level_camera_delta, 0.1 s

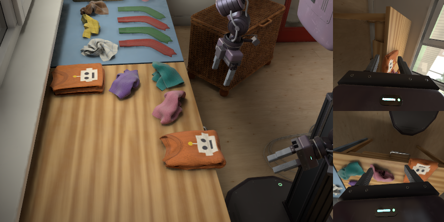R 221 772 1122, -16 99 1, 33 7 -94, 91. L 358 864 770, -88 48 -6, -48 -88 -6, 53. Base. Camera 1717, 2 65 76, 100 -3 0

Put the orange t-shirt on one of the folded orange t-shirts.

R508510488500486512494 L488502508501504502500 B500500500
